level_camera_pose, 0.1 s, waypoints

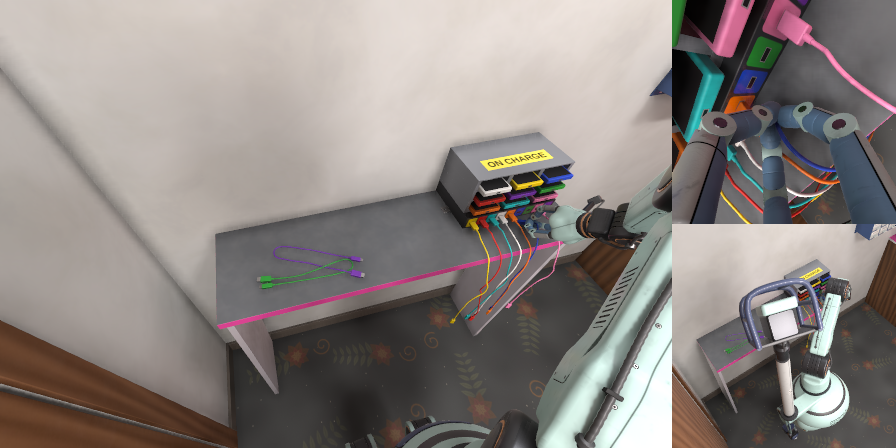R 548 645 539, -17 75 64, 20 66 -72, 2, tips 0 -10 147, 3 -1 143, -10 -8 140. Base. Head -15 50. Camera 1524, 0 77 64, 100 0 0
R637661385483575564520566428002t500500500i500500500m500500500 B500500500 E500500

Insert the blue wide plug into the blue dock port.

R639660382487586550521552417007t500524484i495494496m507495495 B500501500 E498500
